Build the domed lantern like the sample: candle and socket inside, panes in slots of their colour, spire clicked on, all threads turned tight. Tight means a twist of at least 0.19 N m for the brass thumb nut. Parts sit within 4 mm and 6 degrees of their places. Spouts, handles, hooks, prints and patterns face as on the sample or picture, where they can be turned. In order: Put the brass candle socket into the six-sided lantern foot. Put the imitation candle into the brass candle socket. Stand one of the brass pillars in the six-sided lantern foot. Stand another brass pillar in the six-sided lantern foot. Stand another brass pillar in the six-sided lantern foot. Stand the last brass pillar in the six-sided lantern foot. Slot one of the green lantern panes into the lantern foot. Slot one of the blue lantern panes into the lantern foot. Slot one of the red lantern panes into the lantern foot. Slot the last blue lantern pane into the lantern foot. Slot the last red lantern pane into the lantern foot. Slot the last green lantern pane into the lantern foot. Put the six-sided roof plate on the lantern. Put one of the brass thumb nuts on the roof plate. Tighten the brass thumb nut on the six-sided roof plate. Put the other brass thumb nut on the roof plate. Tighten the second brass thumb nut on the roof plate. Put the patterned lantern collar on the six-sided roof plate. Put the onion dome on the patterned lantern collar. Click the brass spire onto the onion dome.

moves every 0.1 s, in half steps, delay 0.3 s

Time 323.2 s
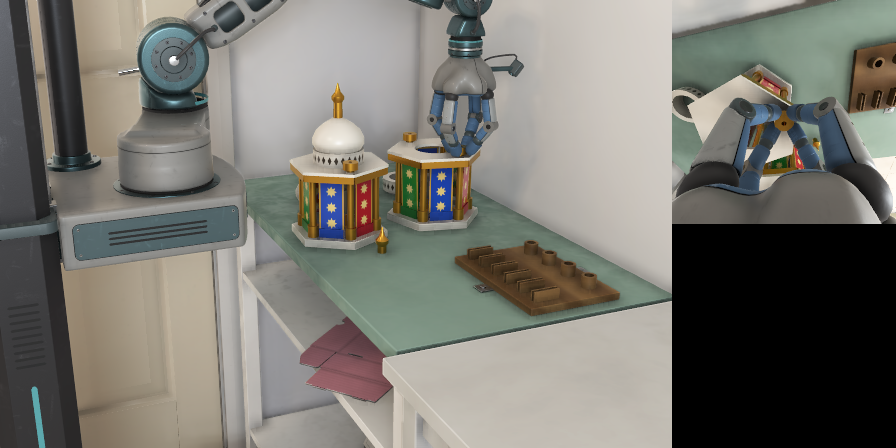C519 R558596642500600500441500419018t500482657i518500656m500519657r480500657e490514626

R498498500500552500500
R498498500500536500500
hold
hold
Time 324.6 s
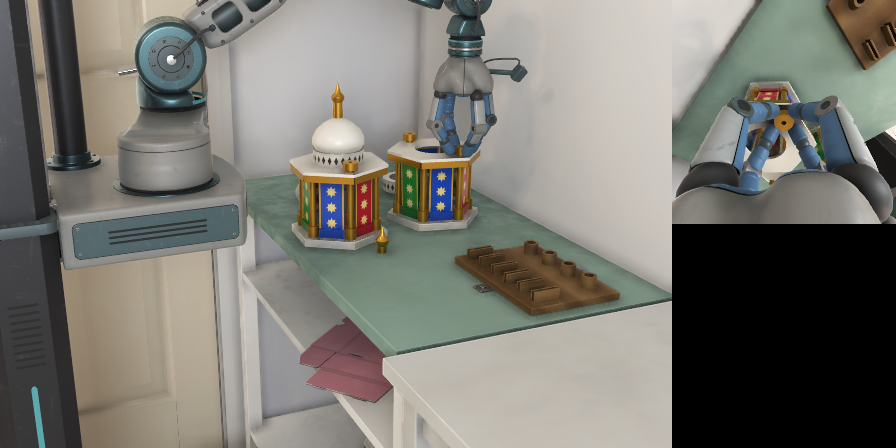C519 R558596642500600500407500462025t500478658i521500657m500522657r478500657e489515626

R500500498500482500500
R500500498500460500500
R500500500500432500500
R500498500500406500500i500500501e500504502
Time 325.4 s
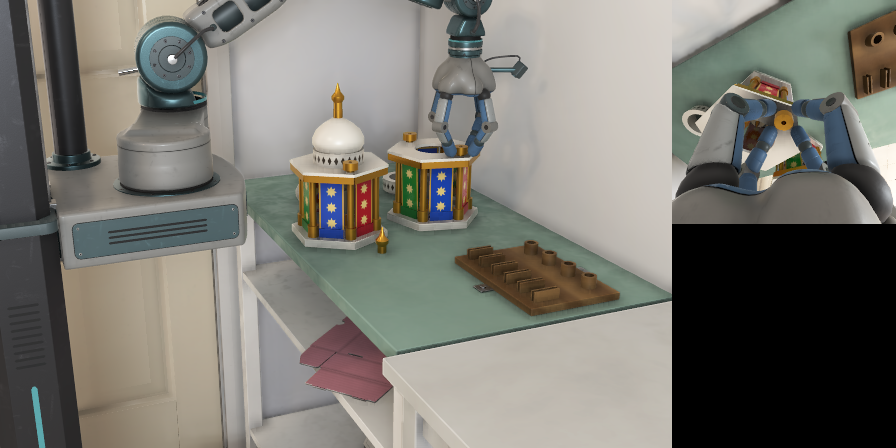C519 R558596642500600500435500424035t500473658i527500657m500527657r473500657e489515626

R500498500500462500500
R500498500500486500500
hold
R500500500500500500500
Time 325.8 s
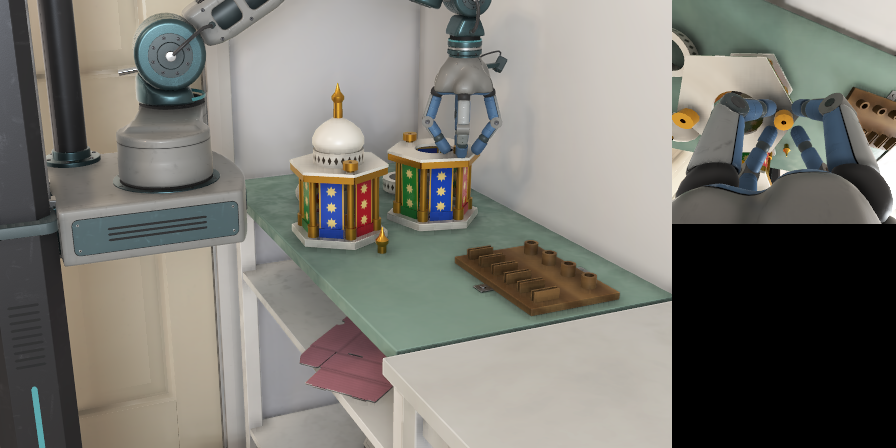C519 R558596642500600500495500400035t500473658i527500658m500527657r473500657e489514626

hold
Rt500504500i496500500m500496500r503500500
Rt500506500i494500500m500495500r504500500
Rm500495500r504500500
Rt500506500i494500500m500495500r504500500
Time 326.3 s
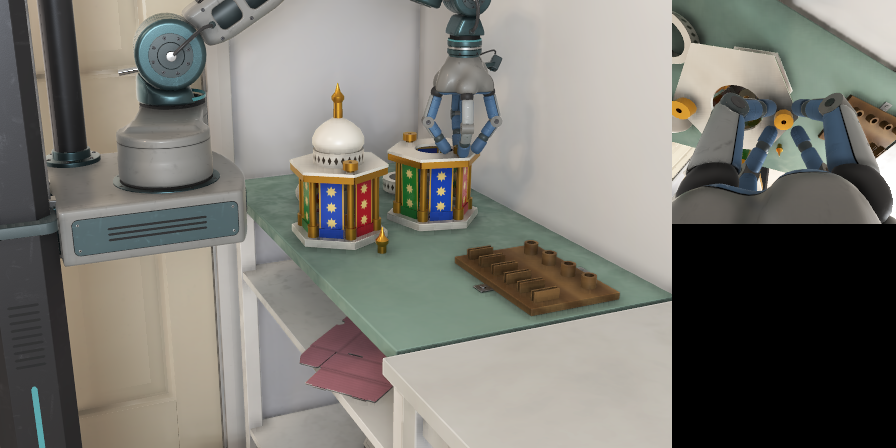C519 R558596642500600500502500400035t500473658i527500658m500527657r473500657e489514626

Rt500503500i494500500m500495500r504500500
Rt500500499i499500499m500495500r504500500
R500500498t500504498i496500498m500497498r502500499
Rt500511495i486500492m500487493r512500494
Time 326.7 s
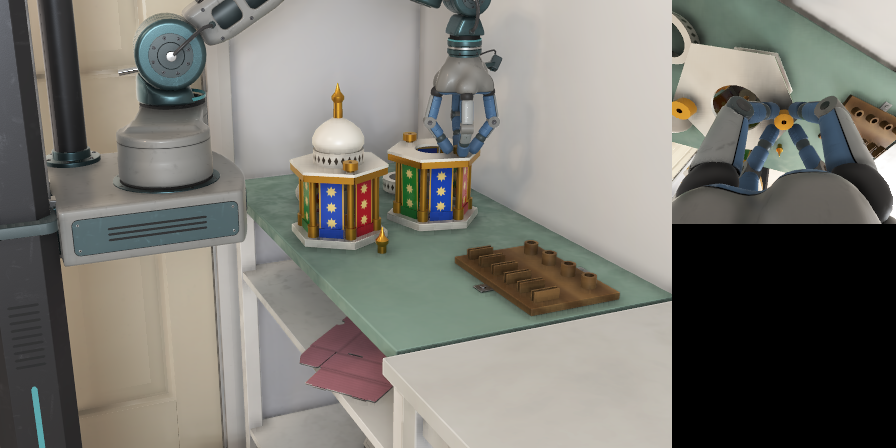C519 R558596642500600500502500400024t500479658i521500658m500522658r477500657e489514626

Rt500516493i478500489m500480489r519500490
Rm500481490
Rt500516492i477500488m500479488r520500489
R500498498500516500500t500517492i475500487m500476487r522500488
R500498498500536500500t500519491i473500485m500474485r525500486
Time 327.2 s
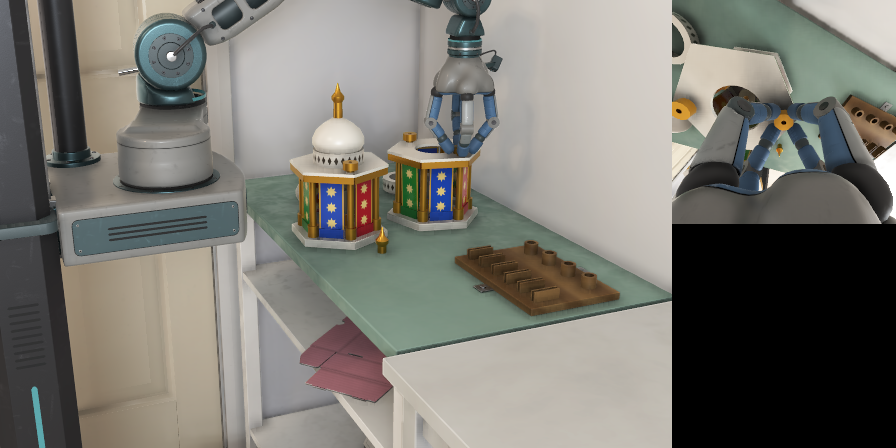C519 R558596642500600500502500400021t500480657i519500657m500520657r479500657e489514626

R500498500500546500500
R500498500500548500500t500518490
R500498498500550500500t500516491i476500486m500477487r522500488
R500498498500548500500t500518490i474500484m500474485r524500486
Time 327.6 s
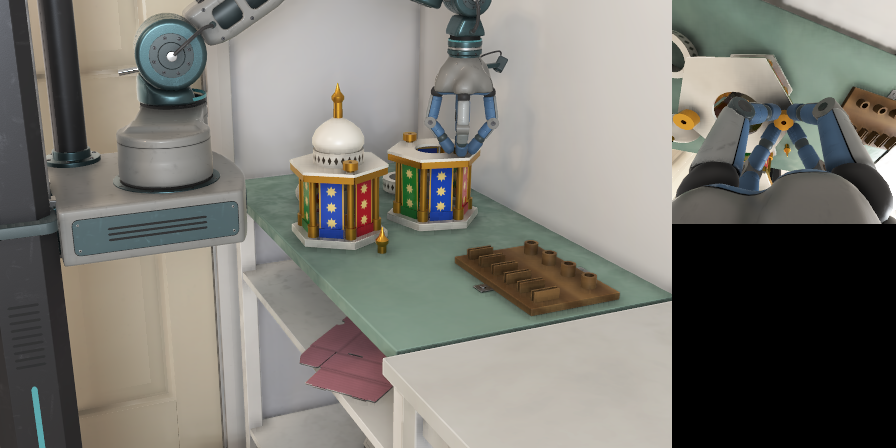C519 R558596642500600500485500401019t500481657i519500657m500520657r480500656e489514626

R500498500500532500500
R500498500500514500500
hold
hold
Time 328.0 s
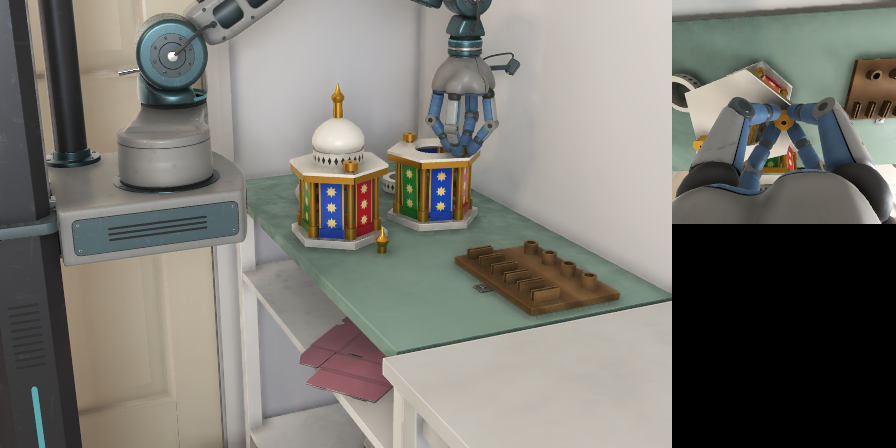C519 R558596642500600500453500412019t500481657i519500657m500519657r480500656e490513626

hold
hold
R500496498
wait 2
R500496500500516500500
R500496500500528500500
R500496500500522500500
hold
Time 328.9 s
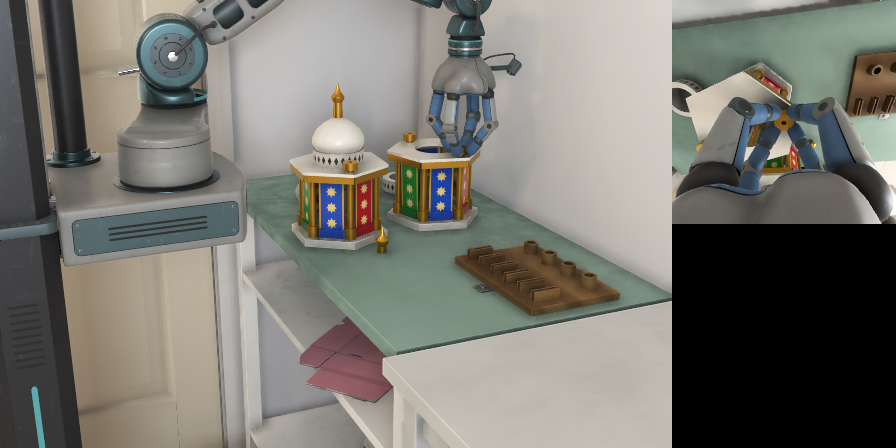C519 R558596642500600500451500413019t500481657i519500657m500519657r480500656e490513626

hold
Rt500513493i480500489m500480489r519500490
R500496500500500500500t500505498i493500497m500493497r507500497
R500488500t500499500i501500500m500501500r499500500e494504500
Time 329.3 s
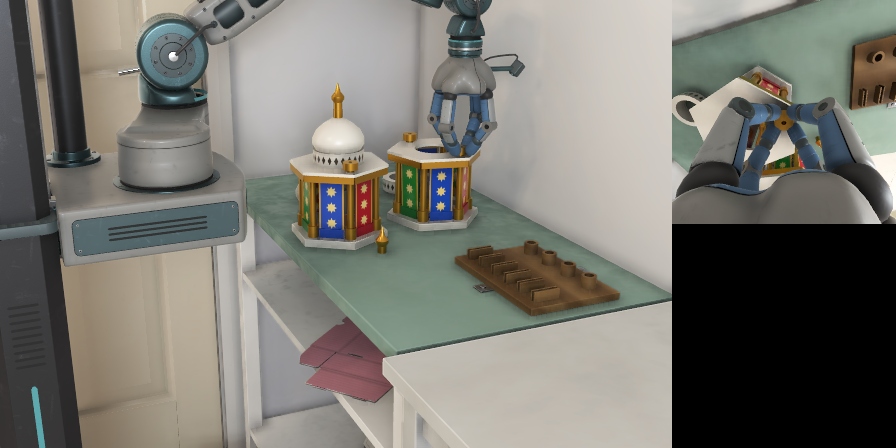C519 R558596642500600500440500420019t500481657i519500657m500520657r480500656e490513626

R500480500t500497500i503500500m500503500r497500500
R500474500t500495500i505500500m500504500r495500500
R498474498t500490500i510500500m500509500r491500500
R498484500t500492500m500507500r493500500
R500490500i506500500m500505500
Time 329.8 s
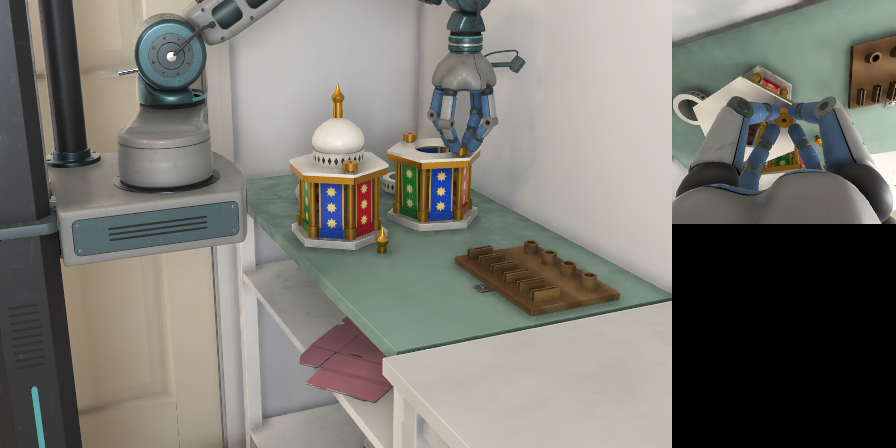C519 R558593642500600500440500420024t500479657i521500658m500522657r478500657e489514626

R500494500
R500496500r499500501
hold
hold
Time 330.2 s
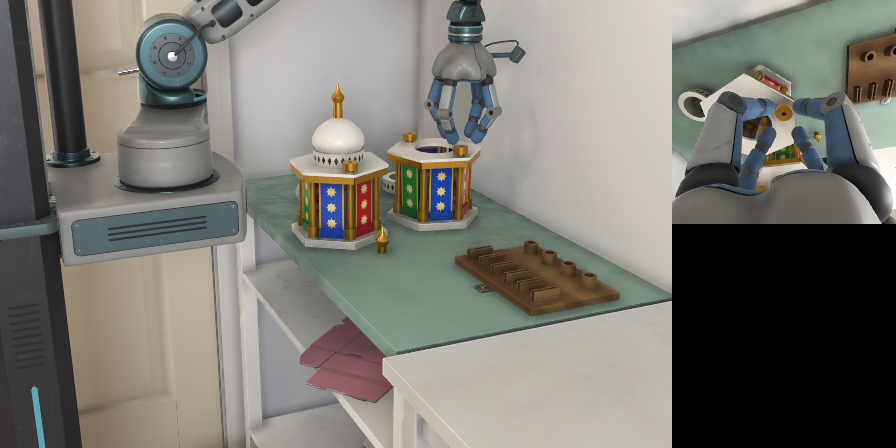C519 R558590642500600500440500420040t500470657i530500658m500529657r471500657e489512626

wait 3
R500500498
R500502498
hold
R500500500
hold
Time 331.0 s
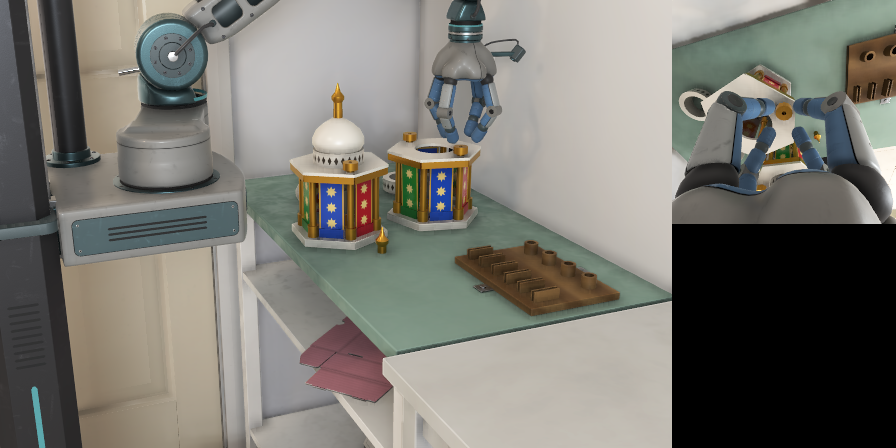C519 R558590642500600500440500420040t500470657i530500658m500530657r470500658e489512626

R500498500t500494500i506500500m500506500r494500500
R500490500t500482500i518500500m500518500r482500500
R498478500t500472500i528500500m500528500r473500500
R493460507500496500500
R485448517500492500500r486500499
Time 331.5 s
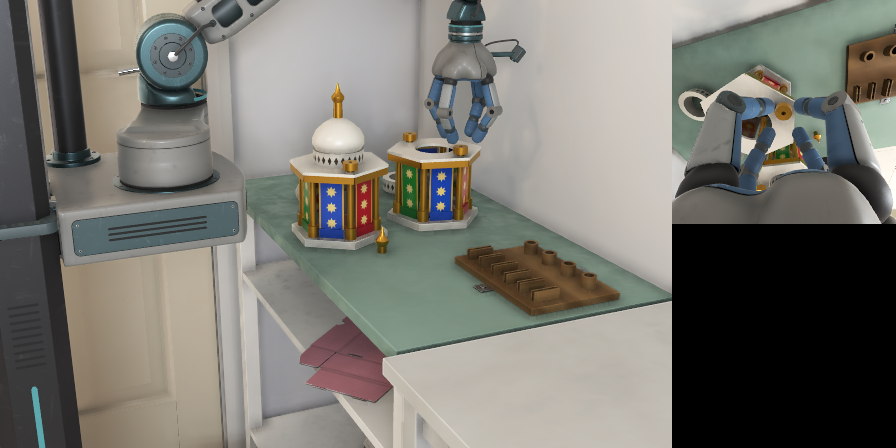C519 R558590642500600500440500420046t500467657i533500658m500532657r467500658e489512626

R467450537500482500500
R451464554500472500500
R443488564500466500500
R443508566500464500500e460500525
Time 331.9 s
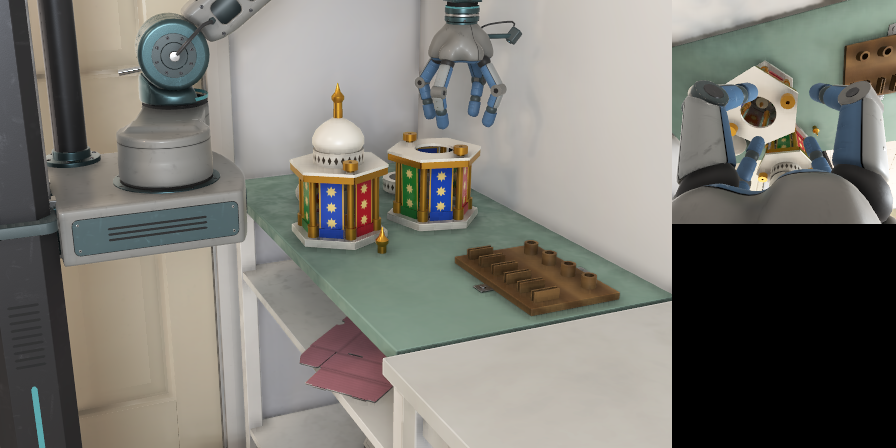C519 R556581644500600500443500418096t500442657i557500658m500557658r443500658e487509626

R452512572500464502500
R463506583500464500500
R475498588500462500500
R483492591500462500500
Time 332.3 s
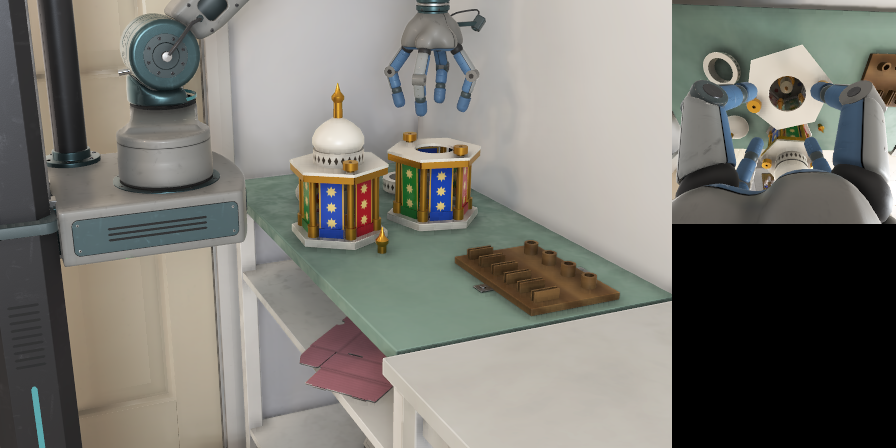C519 R544579658500600500466500406097t500442657i558500658m500558657r442500657e478506630

R489492589500464500500
R491502588502464500500
R494526580502464500500e519534540
R494550568500464500500e515544539
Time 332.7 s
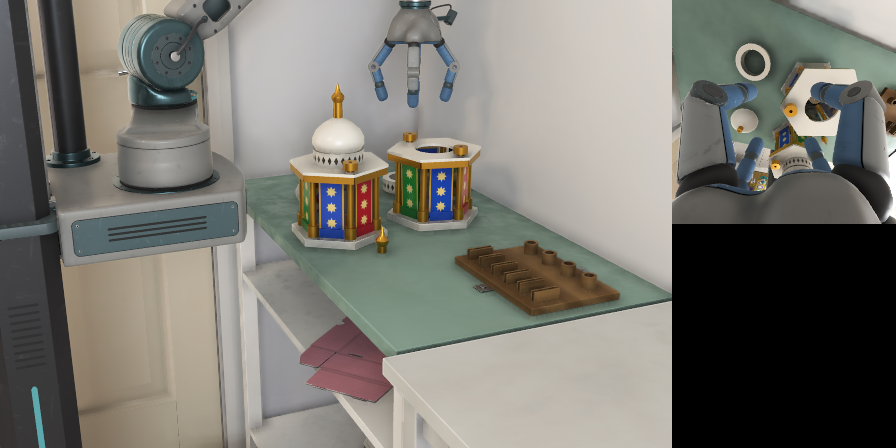C519 R539578677501600499493500400097t500442657i558500658m500558657r442500657e476508639

R496572550500464500500
R497582536502464500500
R498588522502464500500
R499592516502464500500
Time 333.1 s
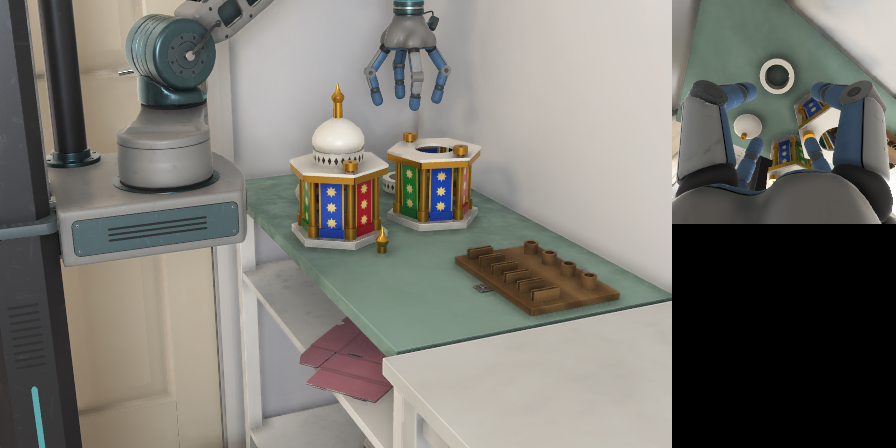C519 R537586693500600499520499402097t500441657i558500658m500558657r442500657e480515648

R499588510502470500500e507542511
R502578504502478500500
R500560502500486498500
R500544500500494498500
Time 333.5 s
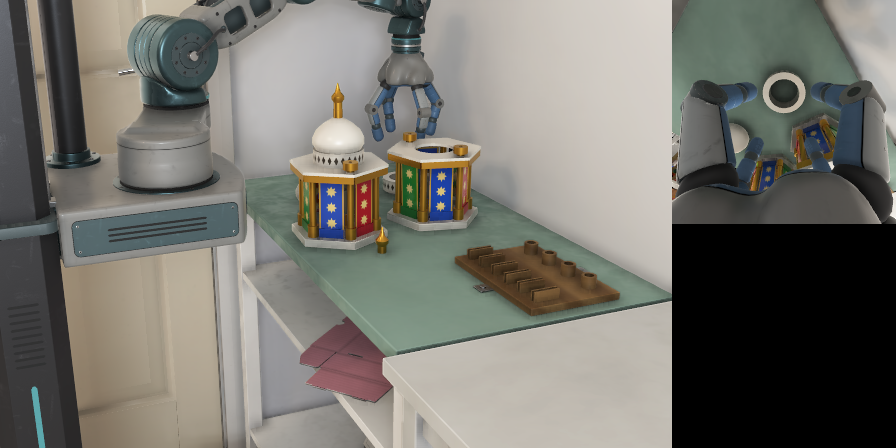C519 R537605698500600500545500411097t500441657i558500658m500558657r442500657e483523652

R500530500
R500518500
R500512500
R500506500500498500500
